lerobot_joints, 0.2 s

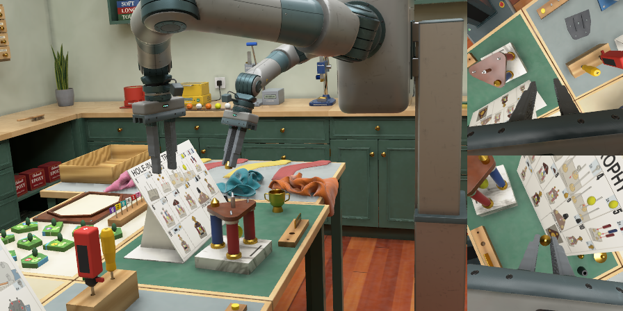R joints 80 49 -104 124 -118 56 -156, 523 -152 209, 20 31 -93, 84 -54 1, 24. L joints 111 52 -124 119 93 -69 -141, 521 301 311, 0 0 -100, 38 92 0, 39. Torso joints 874. Base. Camera -126 1547 642, 34 -91 -22, -94 -34 -6
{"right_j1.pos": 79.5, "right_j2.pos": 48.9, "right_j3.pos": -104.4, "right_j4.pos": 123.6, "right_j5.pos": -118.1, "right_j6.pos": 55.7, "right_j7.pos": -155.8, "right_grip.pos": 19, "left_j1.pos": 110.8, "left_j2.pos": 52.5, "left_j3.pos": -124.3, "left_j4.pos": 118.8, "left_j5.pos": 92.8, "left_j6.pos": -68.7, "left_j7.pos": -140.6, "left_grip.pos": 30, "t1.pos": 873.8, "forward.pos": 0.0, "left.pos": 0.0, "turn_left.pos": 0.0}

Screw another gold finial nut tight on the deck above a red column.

{"right_j1.pos": 80.2, "right_j2.pos": 40.6, "right_j3.pos": -105.0, "right_j4.pos": 127.8, "right_j5.pos": -118.5, "right_j6.pos": 57.9, "right_j7.pos": -155.4, "right_grip.pos": 0, "left_j1.pos": 110.7, "left_j2.pos": 52.5, "left_j3.pos": -124.3, "left_j4.pos": 118.9, "left_j5.pos": 92.7, "left_j6.pos": -68.6, "left_j7.pos": -140.6, "left_grip.pos": 30, "t1.pos": 874.4, "forward.pos": 0.0, "left.pos": 0.0, "turn_left.pos": 0.0}
